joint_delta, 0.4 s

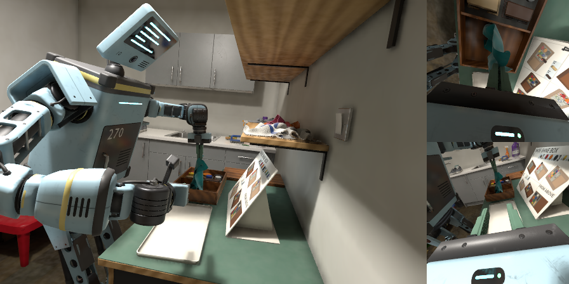R joints 50 64 -48 98 -30 68 -94, 407 -229 1021, -9 98 -17, 100 9 1, 39. L joints 98 65 -85 133 -98 89 158, 359 270 1003, 9 0 -100, 100 0 9, 3. Torso joints 485. Base. Camera 613 -847 1259, -17 97 -15, 98 18 9

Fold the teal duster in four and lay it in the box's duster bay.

R500500500499500501500500 L469456485410478481456497 B500500500
